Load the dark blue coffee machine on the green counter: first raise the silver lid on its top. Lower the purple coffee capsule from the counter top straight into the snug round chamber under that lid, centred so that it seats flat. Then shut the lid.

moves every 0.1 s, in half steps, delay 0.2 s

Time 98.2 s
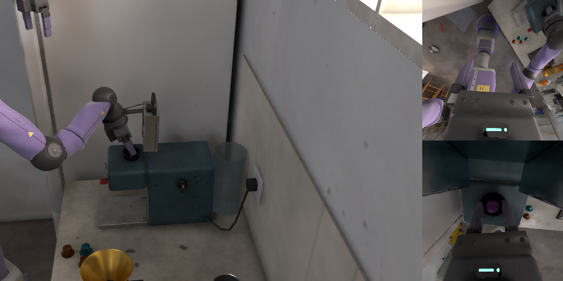C533 R447697526532594513536500407031e405663471 L385619547500600500582500442068e333592556

R500440500501504492500e519482505
R504424499505510483500
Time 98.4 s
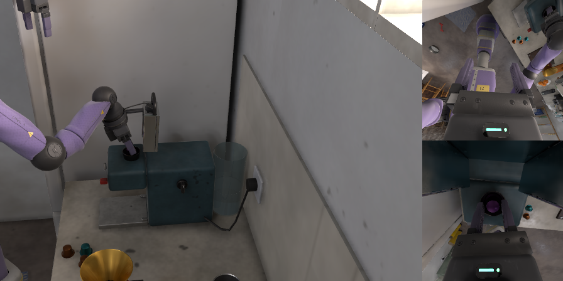C533 R447694526532594513536500407031e406662471 L385619547500600500582500442068e333592556

R506416499506514477500
R506412501507516473500
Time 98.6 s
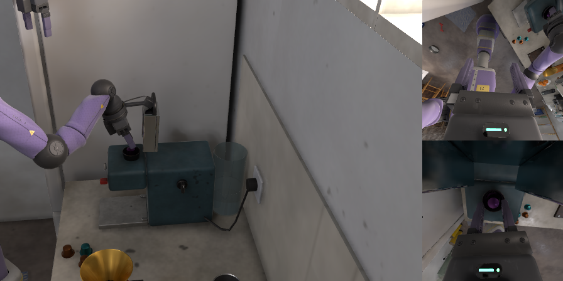C533 R447687526537592513534500406031e409660470 L385619547500600500582500442068e333593556

R512412502507516471500
R520412501507516471500
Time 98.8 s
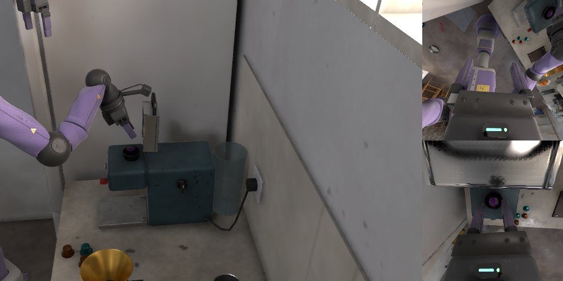C533 R448677526546588513529499404031e410659472 L385619547500600500582500442068e333593556

R534414504507514473500
R549422509506508479500
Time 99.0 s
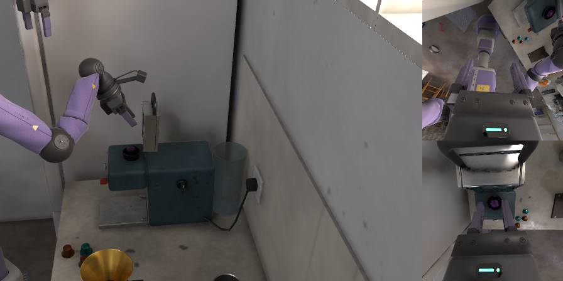C533 R450668526556582512523499403031e412656474 L385619547500600500582500442068e333593556

R559436510503504484500
R565452509502502488500
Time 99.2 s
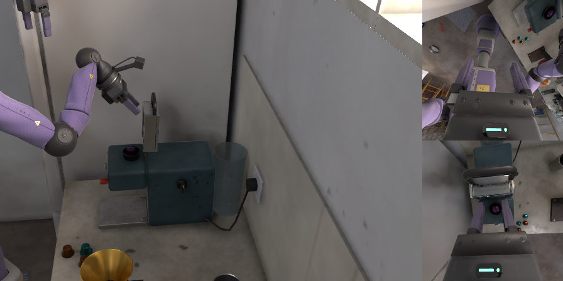C533 R455659527564576512518500402031e414652477 L385619547500600500582500442068e333593556

R557476508502500490500
R538502505
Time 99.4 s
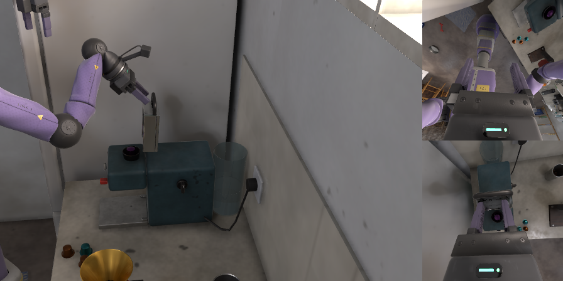C533 R462652528567573511517500401031e416648479 L385619547500600500582500442068e333593556

R520512501
hold
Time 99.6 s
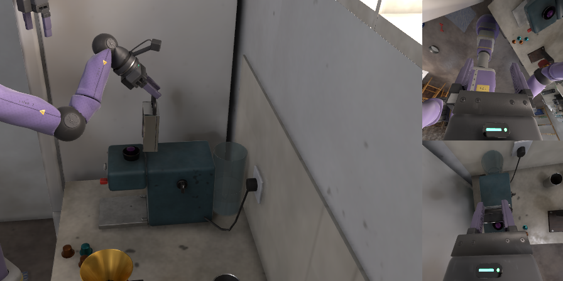C533 R469651529569571512517500401031e417647480 L385619547500600500582500442068e333592556

R496502499
hold
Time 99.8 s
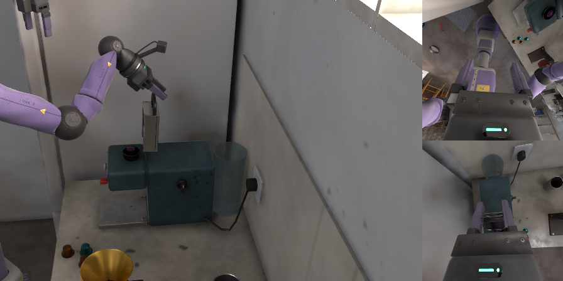C533 R471653530569571512517500401031e417647480 L385619547500600500582500442068e333592556

hold
R480504497
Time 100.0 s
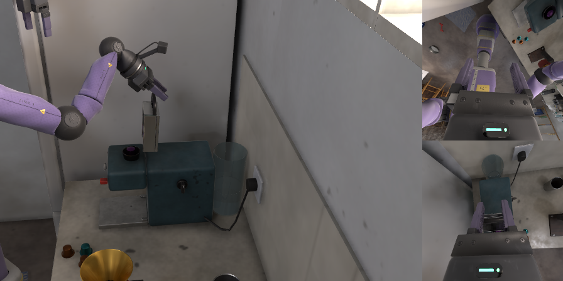C533 R471653530570571512517500401031e417647480 L385619547500600500582500442068e333592556

R459508493500500498500
R433512486
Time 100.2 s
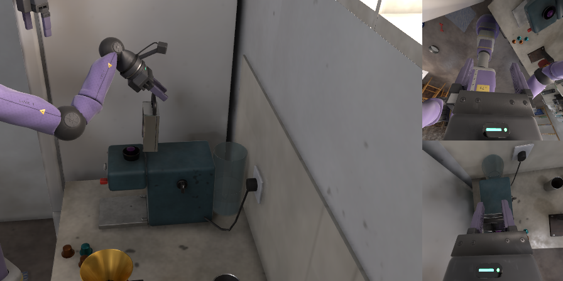C533 R470653530570571512517500401031e416648479 L385619547500600500582500442068e333592556

R414516483501500496500
R405528483501500496500
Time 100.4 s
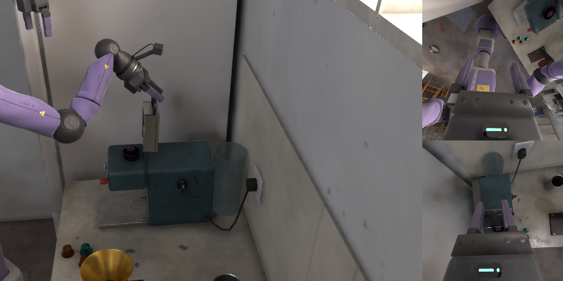C533 R465654529570570512517500401031e415651477 L385619547500600500582500442068e333592556

R407542484500500498500
R415556485500500498500
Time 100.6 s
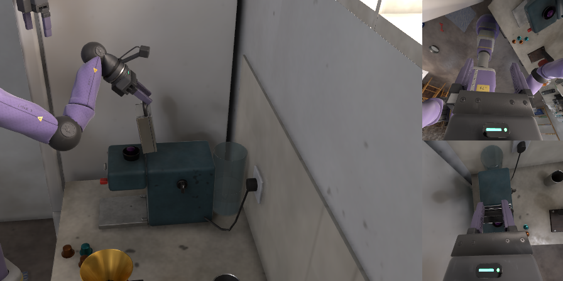C533 R455656527572569513517500402031e412656474 L385619547500600500582500442068e333592556

R423568487501500496500e467536470
R433580488e467532468
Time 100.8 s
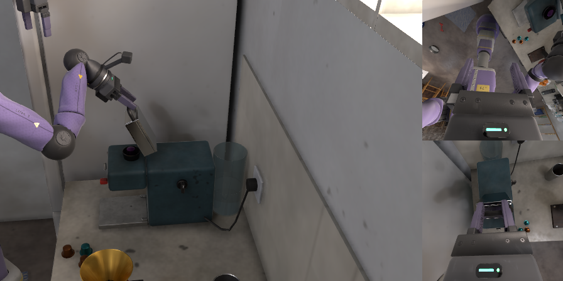C533 R446662525572568513518500402031e409660470 L385619547500600500582500442068e333593556

R445584490500500498500
R461580493500500498500
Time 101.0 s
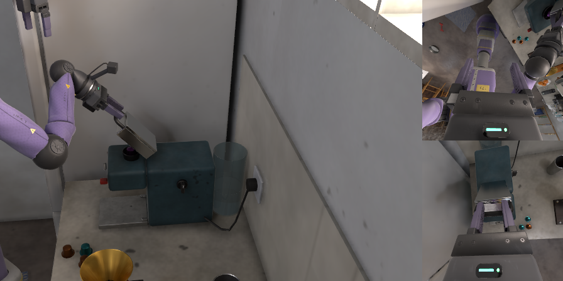C533 R438670524574566513518500402031e405664466 L385619547500600500582500442068e333593556

R474568496498500498500
R484552497
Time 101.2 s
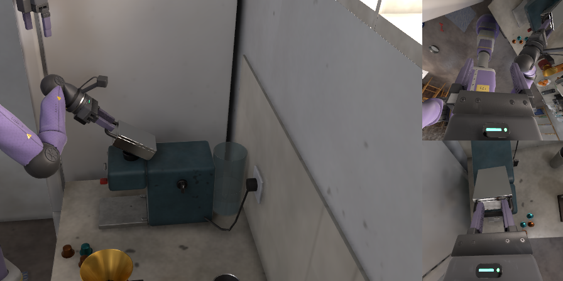C533 R433679523574566514518501402031e401667463 L385619547500600500582500442068e333593556

R490536498500500498500
R492522499
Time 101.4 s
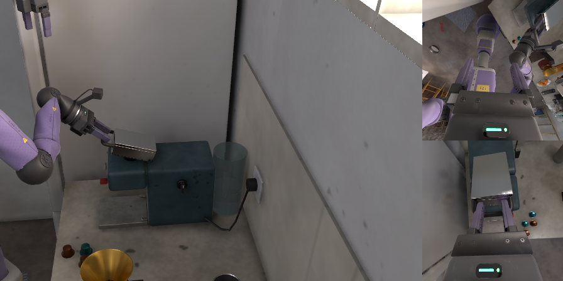C533 R431687523575565513517500402031e399668462 L385619547500600500582500442068e333593556

R494514499
R496508499
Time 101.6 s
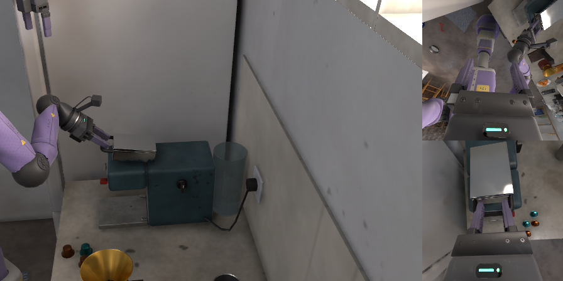C533 R431690523576564513517500402031e398669461 L385619547500600500582500442068e333593556

R496504499
R496504499
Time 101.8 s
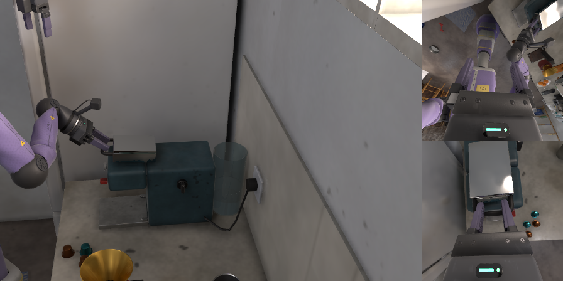C533 R431692523576564513517500402031e397669461 L385619547500600500582500442068e333593556

R496504499
R496502499
